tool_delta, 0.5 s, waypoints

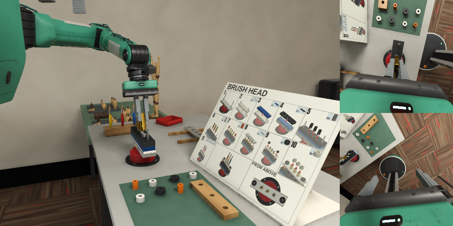R -162 -72 446, 0 100 0, -4 0 -100, 110. L -91 224 862, 10 96 -26, -94 0 -35, 13. Base. Camera 381, 0 24 97, 100 1 0

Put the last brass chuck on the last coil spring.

R500500500 L498501508500500500487 B500500500
